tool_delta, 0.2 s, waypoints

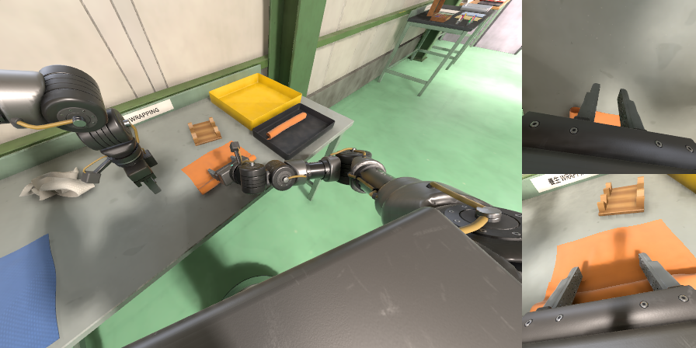R -145 492 430, -59 48 65, 74 0 67, 89. L -326 437 299, 0 100 0, -67 0 75, 29. Base. Head -22 52. Camera 523, 0 79 62, 100 0 0

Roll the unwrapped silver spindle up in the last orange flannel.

R500500489500505500500 L500500500 B500500500
